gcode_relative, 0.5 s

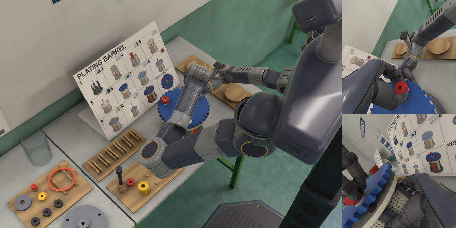R 456 -35 85, -39 91 -14, 92 39 0, 87, tips 15 -8 124, 21 94 126, 4 94 126, -13 94 122, -28 91 108. L 421 -54 181, 0 1 -100, -59 81 1, 21, tips 17 -29 124, 24 -64 125, 5 -66 125, -10 -41 61, -21 -40 56. Base. Camera -102 819 1331, 37 -50 -78, -79 -61 2

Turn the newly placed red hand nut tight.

T1 G91 G1 X0.0 Y0.0 Z0.0 A0.0 B0.0 C0.0 S71.8
T2 G91 G1 X0.3 Y0.3 Z-0.1 A-0.1 B0.1 C-49.8 S6.4
T2 M100 (thumb) -1.7 4.2 1.6
T2 M100 (index) 0.3 -1.2 0.3
T2 M100 (middle) 0.6 -0.5 0.9
T2 M100 (ring) 0.1 -0.5 -3.0
T2 M100 (little) -0.9 -0.5 -2.7
